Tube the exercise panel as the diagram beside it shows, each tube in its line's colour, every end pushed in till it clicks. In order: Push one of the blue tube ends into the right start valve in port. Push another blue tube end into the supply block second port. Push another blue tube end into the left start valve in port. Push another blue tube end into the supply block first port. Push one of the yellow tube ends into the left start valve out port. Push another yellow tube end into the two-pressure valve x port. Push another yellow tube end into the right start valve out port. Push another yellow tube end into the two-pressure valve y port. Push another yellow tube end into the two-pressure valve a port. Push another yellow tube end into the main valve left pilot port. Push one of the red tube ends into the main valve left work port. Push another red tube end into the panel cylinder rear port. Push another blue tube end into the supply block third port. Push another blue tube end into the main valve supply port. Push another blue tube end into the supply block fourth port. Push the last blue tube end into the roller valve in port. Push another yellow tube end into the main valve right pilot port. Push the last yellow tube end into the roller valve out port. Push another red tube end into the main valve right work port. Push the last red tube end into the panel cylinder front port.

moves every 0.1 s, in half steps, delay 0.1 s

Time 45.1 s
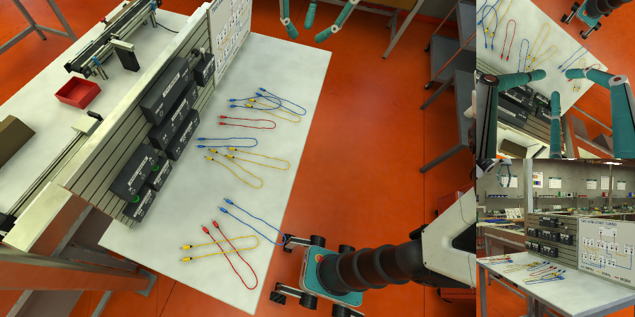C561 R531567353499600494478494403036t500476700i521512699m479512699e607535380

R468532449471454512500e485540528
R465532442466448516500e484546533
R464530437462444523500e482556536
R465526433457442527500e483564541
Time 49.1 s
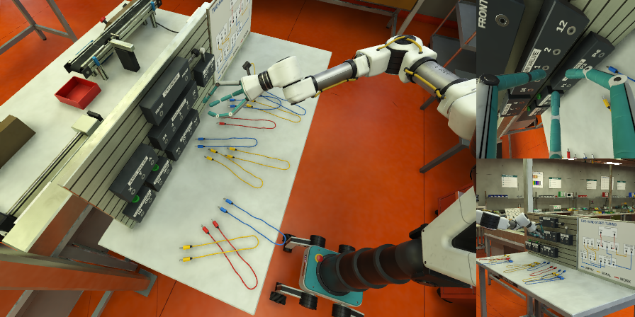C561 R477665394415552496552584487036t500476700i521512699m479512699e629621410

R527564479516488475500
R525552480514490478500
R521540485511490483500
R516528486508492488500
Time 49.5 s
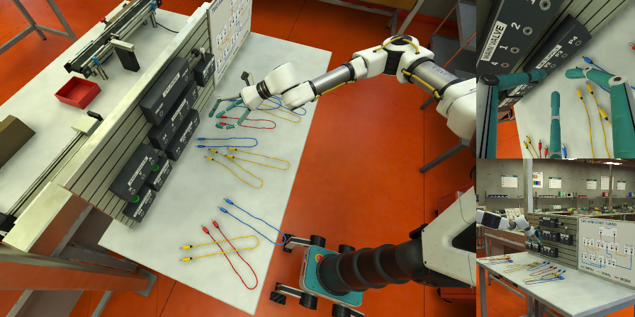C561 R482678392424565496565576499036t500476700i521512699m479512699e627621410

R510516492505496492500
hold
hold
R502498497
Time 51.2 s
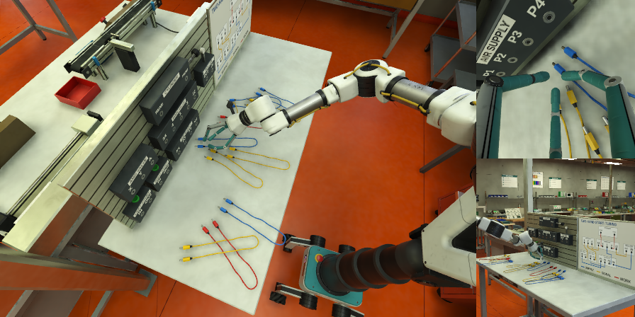C561 R470714390428570497570572502023t500482699i515509699m485509699e611637401

R458540502
R478530500
R491520499
hold
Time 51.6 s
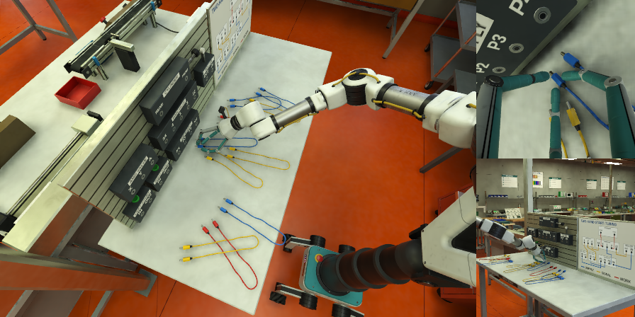C561 R463721391428569497569572502023t500482699i515509699m485509699e602641395

R499504497
hold
Ri501502501m499502501
hold
Ri501503501
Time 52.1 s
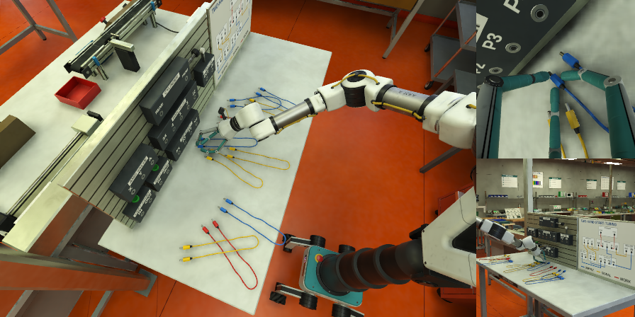C561 R462722391428569497569572502022t500482699i515507699m485507699e602642394

Rt500505500i480490492m520490492
hold
Rm516492493
Ri489501497m512501497
hold
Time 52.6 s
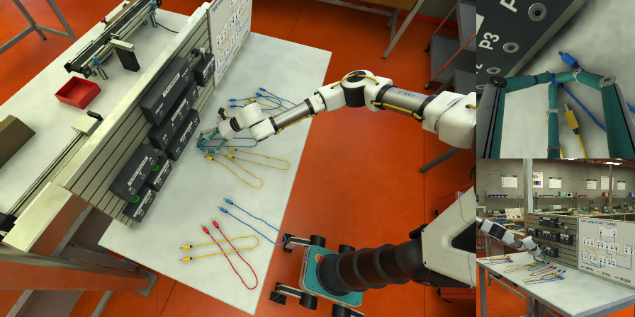C561 R462723391428569497569572502008t500487699i509500696m491500696e601642394

hold
Rm511500496
hold
hold
hold
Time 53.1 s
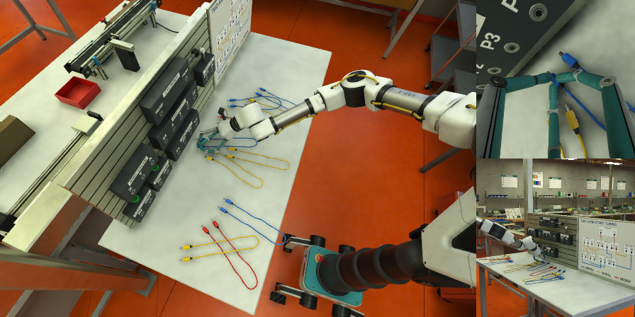C561 R462723391428569498569572502008t500487699i509501696m491501696e601642394

Ri480492491m520492491
hold
R502496497m520493491
Ri481496492m520497492
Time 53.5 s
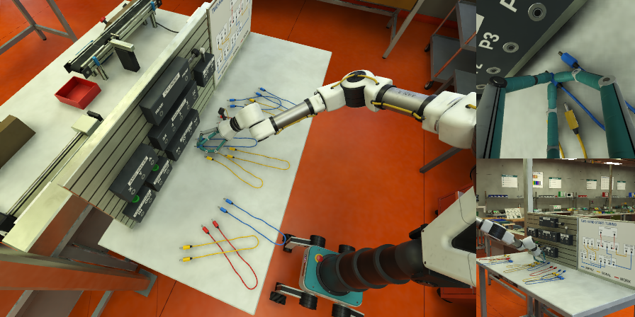C561 R462723391428569498569572502009t500486700i509498696m491498696e601642394

hold
Rt500502500
hold
hold
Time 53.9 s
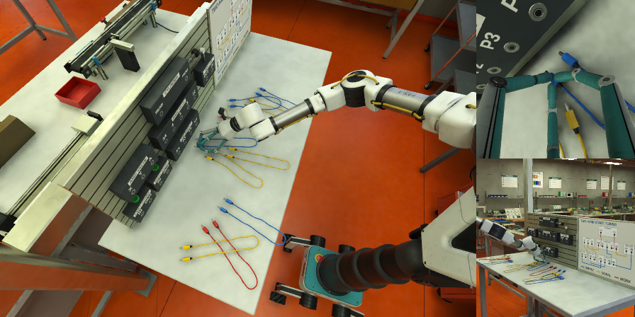C561 R462723391428569498569572502008t500486700i509499696m491499696e602642394

hold
R507482497
R514462497
R529432499
R544408502500502500500e551462542
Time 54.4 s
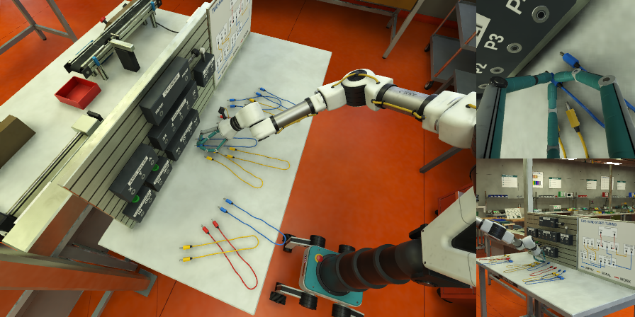C561 R463721391428569498569572502008t500487700i509499696m491499696e603641395

R562384506500504500500
R572366510500506500500
R575350509500508500500
R569344506500508500500
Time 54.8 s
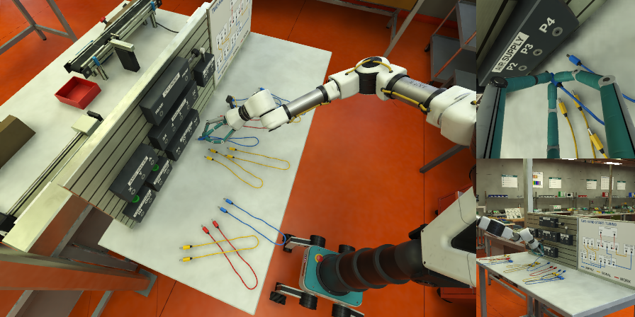C561 R472703392428569499569572501008t500487700i509499696m491499696e613633403

R553338498498508499500
R533336490498508499500
R512332477499508497500
R498342458501508498500
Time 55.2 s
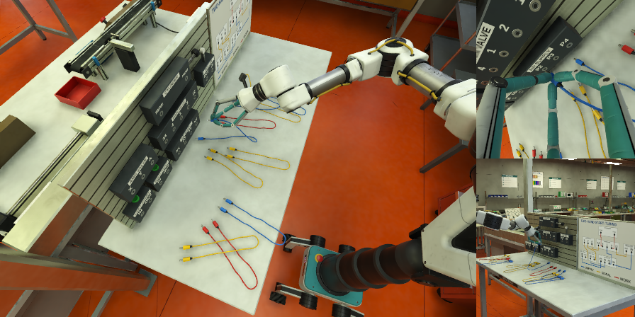C561 R481676393427569503569573497008t500487700i509499696m491499696e623621409

R479376421501508498500
R465420380500508500500
R450460352500508500500
R444482341500508500500
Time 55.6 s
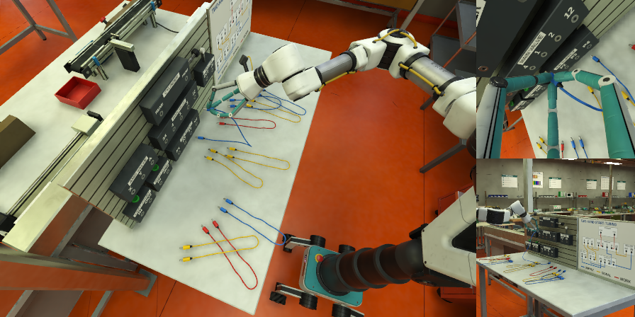C561 R479655383428569506569572494008t500487700i509499696m491499696e616616409

R442494338
R444504339500506500500
R447534355500510500500
R452570375502514501500
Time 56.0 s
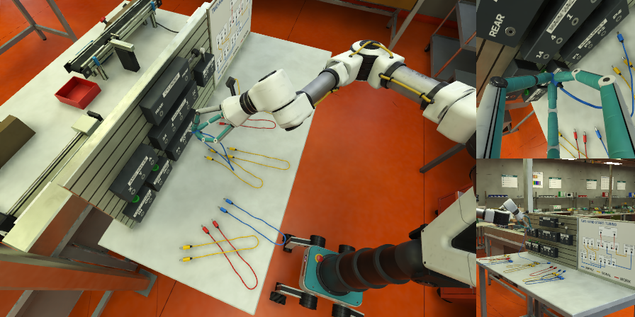C561 R469653357429569509569572491008t500487700i509499696m491499696e595620399

R462610403502516501500
R472638425502518501500
R478652441500520500500
R477656447499520502500
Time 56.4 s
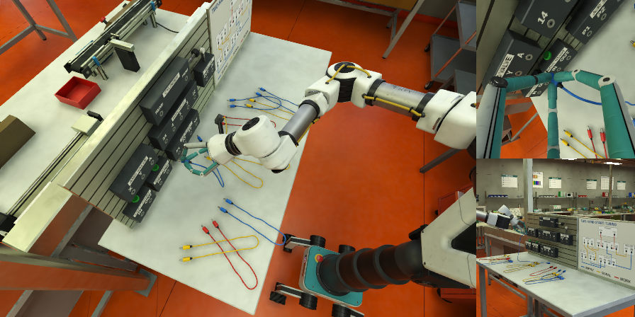C561 R461669339430570516568572485008t500487700i509499696m491499696e581630386

R461654454499520502500
R444644465502518501500
R428608483502514501500
R421566502
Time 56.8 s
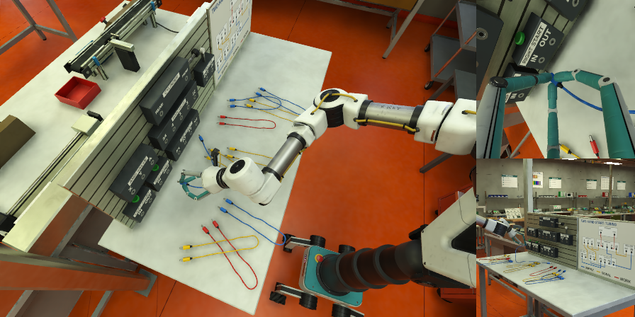C561 R455696332432570524566572477008t500487700i509499696m491499696e574643372

R430528513
R447506516
R469496511499500502500
hold
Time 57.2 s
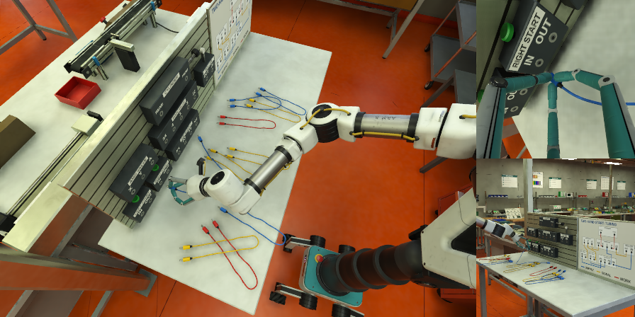C561 R443705333433570526565572475008t500487700i509499696m491499696e568645362

hold
hold
R496498500500504500500
R489500502500506500500
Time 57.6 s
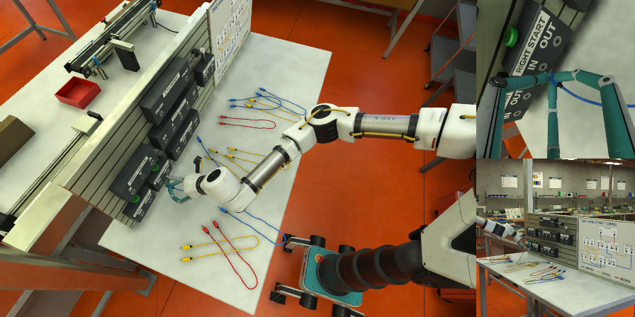C561 R441704334433569526564572474008t500487700i509499696m491499696e568645361

R483500504
R482498505
R485494505
R486492503
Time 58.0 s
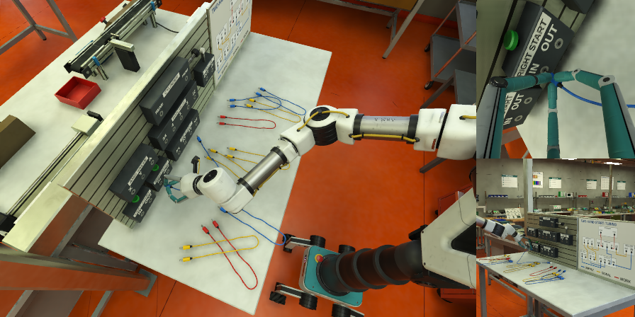C561 R438705335434570528564572473008t500487700i509499696m491499696e566645359

R486492503
R486494503
hold
Rt500498500
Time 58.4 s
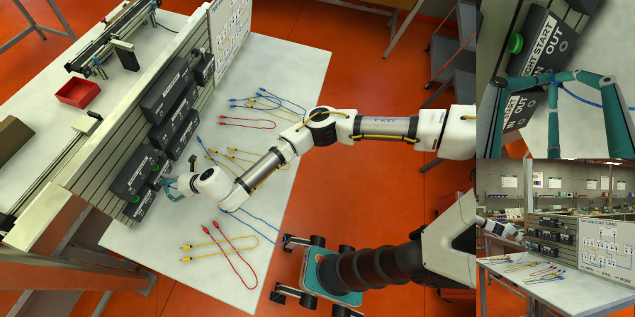C561 R436704336434570528564572473007t500488700i509500696m492500696e565644357

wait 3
Rt500501500
Ri485496494m514496494
R501498498502502504500t500501500i495499498m505499498
R504500498505502510500t500499500i501500500m499500500
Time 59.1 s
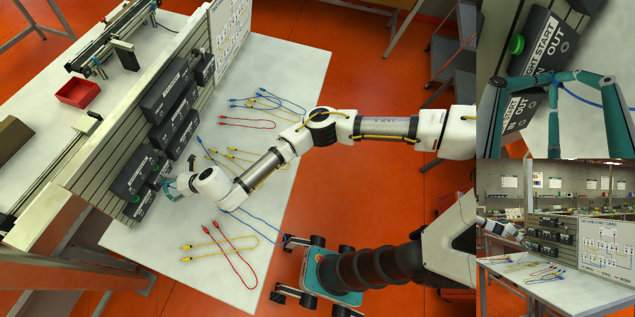C561 R436704336434570528564572473008t500487700i509500696m492501696e565644357

R507508497512500529500t500497500i501500500m499500500
R511514498520498546500t500496500i502501500m498501500
R514520497525498561500m499501500
R513522494529496570500t500499500i501501500
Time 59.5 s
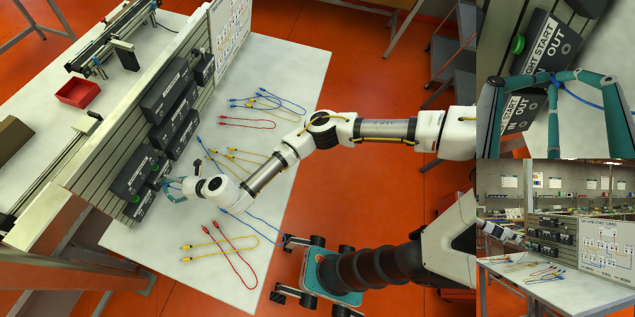C561 R436704337423555533551584478013t500483700i511501696m489501696e568648358

R512524493526496567500i499500500e532560468
R511524490523494557500
R507514493514496537500m502502500
hold
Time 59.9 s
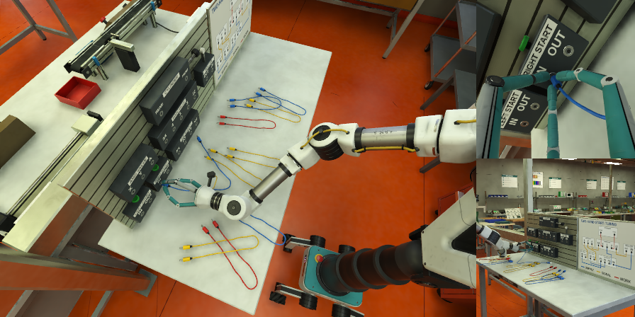C561 R436706337409519537518598493014t500483700i512501696m488500696e574659354

Rm502503500
Rm503502500
Rm503502500
R502498497502500501500
Ri497501499
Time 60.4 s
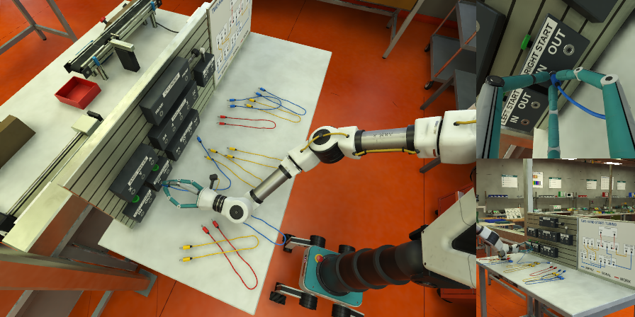C561 R436706336408514537513599495015t500483700i512500696m488502697e574660351

hold
Ri497502499m504501499
Rt500505500i502509503m497506503
R501498498
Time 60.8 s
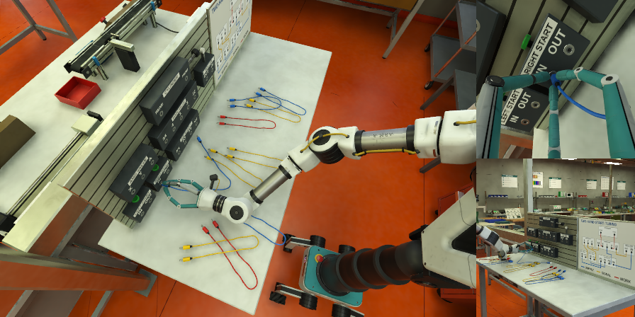C561 R436706336408513537513599495015t500483700i513501696m489503697e574660351

Rt500505500i503506503m496504502
Rt500503499i497499500m504498499
R500496500t500511496i486492495m515491495
R497496501t500519492i475485489m525485489
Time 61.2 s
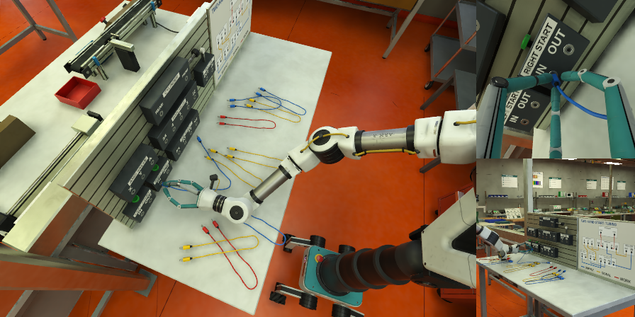C561 R436706336408513537513599495014t500489699i513508699m488507699e574660351

R494496501t500520491i476486488m524486488
R489494502t500520492m524486488
R482494505t500520491i475485487m525485487
R476494508t500521491i473484486m527483486
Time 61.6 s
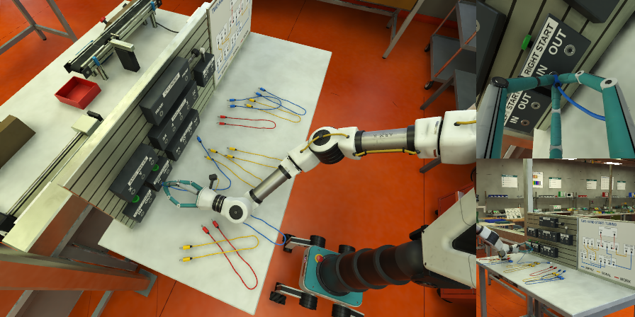C561 R436706336408513537513599495007t500492697i509506698m492506698e574660351

R472496511
R471496512t500520492m527482486
R474496512t500521491m527483486
R480498509498500499500
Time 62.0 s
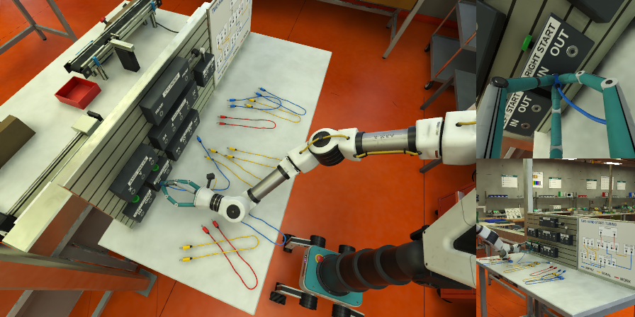C561 R434706337408513537513599495006t500492697i509506697m492506697e572660349

R486498508
R498500503
R504500500
R508500498
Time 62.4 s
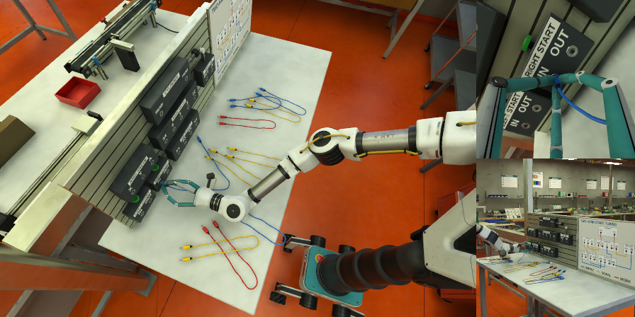C561 R434706337408514537513599495006t500493696i509506697m492506697e572660349

R509500496
hold
hold
hold
